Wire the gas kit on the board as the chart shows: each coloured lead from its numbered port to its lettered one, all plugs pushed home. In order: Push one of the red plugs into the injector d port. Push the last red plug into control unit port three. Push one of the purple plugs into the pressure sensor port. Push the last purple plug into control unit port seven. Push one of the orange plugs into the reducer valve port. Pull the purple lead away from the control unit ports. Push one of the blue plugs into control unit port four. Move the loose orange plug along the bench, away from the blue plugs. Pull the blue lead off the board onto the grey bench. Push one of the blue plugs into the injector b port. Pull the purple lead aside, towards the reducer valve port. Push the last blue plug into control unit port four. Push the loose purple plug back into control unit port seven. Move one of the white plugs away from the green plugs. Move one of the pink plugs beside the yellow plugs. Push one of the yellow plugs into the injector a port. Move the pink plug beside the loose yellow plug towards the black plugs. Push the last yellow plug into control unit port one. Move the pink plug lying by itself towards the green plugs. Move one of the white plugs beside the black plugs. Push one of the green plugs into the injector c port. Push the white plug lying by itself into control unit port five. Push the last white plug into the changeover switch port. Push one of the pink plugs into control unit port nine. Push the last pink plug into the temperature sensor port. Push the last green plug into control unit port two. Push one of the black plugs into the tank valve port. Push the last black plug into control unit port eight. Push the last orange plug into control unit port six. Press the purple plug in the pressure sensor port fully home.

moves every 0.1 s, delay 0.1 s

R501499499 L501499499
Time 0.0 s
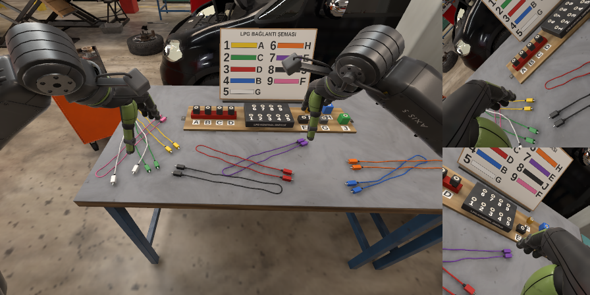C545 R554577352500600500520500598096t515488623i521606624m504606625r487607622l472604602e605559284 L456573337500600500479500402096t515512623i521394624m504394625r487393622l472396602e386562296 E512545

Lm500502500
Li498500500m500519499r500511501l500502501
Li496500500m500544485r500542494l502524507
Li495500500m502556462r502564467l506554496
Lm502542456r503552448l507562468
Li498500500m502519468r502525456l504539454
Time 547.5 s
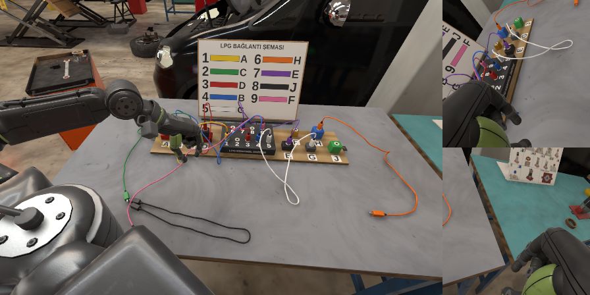C545 R650583260489599513575500566012t515528624i515566625m506544574r490540566l479539560e617548165 L476601342508599487413501451011t515472624i515435625m507457574r490460566l479461559e387551301 E539545

L456505472484510494500e488505461
L456505471484510494500e492506466
L457506471484510494500
L457507472484510495500
L463508477484510496500
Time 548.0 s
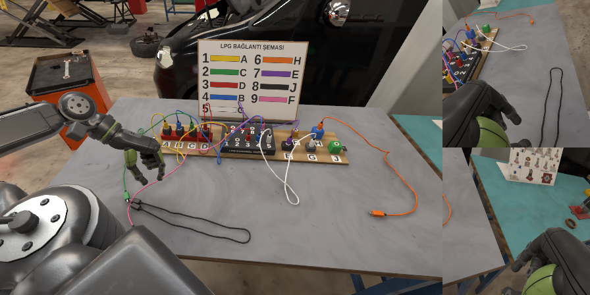C545 R650583260489599513575500566012t515528624i515566625m506544574r490540566l479539560e617548165 L453604326515590458405501468011t515472624i515435625m507457574r490460566l479461559e381553280 E539545

L471510482484510497500
L483518490486508498500
L493524497490506499500
L498521500495503500500
L499515501
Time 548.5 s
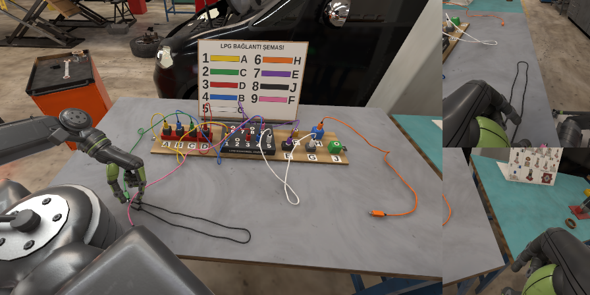C545 R650583260489599513575500566012t515528624i515566625m506544574r490540566l479539560e617548165 L442612318512577437402500481011t515472624i515435625m507457574r490460566l479461559e382553282 E539545

L500508500
hold
hold
hold
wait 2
L501499500
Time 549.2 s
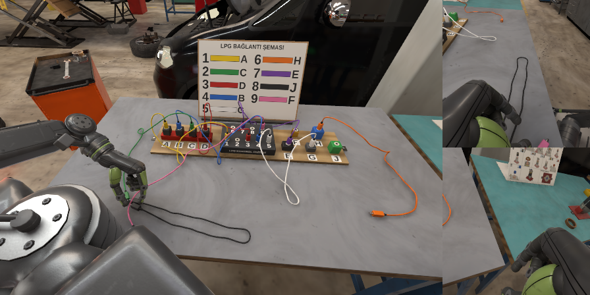C545 R650583260489599513575500566012t515528624i515566625m506544574r490540566l479539560e617548165 L442615318511577437402499481011t515472624i515435625m507457574r490460566l479461559e382553284 E539545

L502500501
hold
hold
L500499500
hold
L498502499500496500500
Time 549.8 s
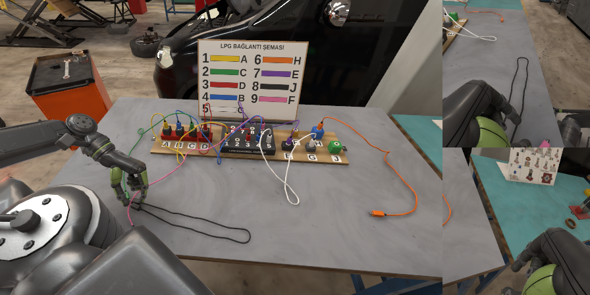C545 R650583260489599513575500566012t515528624i515566625m506544574r490540566l479539560e617548165 L443616319511577437402499481011t515472624i515435625m507457574r490460566l479461559e382553285 E539545

L493506497500489500500e497502482
L490510495500484500500e496505472
L489511494500482500500e496503467
L489510494501482500500
L489510495501481500500
